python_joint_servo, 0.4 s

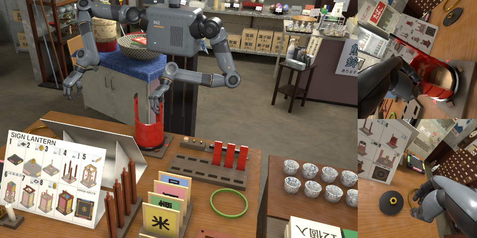R joints 36 98 -74 126 24 -46 97, 495 -372 208, 0 0 -100, 94 -34 0, 17, tips 17 30 123, 25 64 125, 6 63 125, -13 40 67. L joints -1 32 -59 130 -22 -78 34, 396 62 177, 19 24 -95, -89 45 -7, 2, tips 17 -36 123, 24 -54 125, 6 -54 124, -14 -43 56. Torso joints 803. Base. Camera 1619 616 938, -81 -29 -51, -36 93 4
right.servo_j([0.624, 1.709, -1.296, 2.203, 0.410, -0.805, 1.693])
right.gripper.move(0.017)
right.move_thumb(0.017, 0.030, 0.123)
right.move_index(0.025, 0.064, 0.125)
right.move_middle(0.006, 0.063, 0.125)
right.move_ring(-0.013, 0.040, 0.067)
left.servo_j([-0.009, 0.565, -1.021, 2.264, -0.380, -1.355, 0.599])
left.gripper.move(0.002)
left.move_thumb(0.017, -0.036, 0.123)
left.move_index(0.024, -0.054, 0.125)
left.move_middle(0.006, -0.054, 0.124)
left.move_ring(-0.014, -0.043, 0.056)
torso.move(0.803)
base.move(0.000, 0.000, 0.000)

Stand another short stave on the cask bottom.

left.servo_j([-0.017, 0.567, -1.025, 2.239, -0.391, -1.326, 0.612])
left.gripper.move(0.000)
left.move_thumb(0.021, -0.065, 0.110)
left.move_index(0.023, -0.037, 0.118)
left.move_middle(0.006, -0.043, 0.117)
left.move_ring(-0.013, -0.043, 0.056)
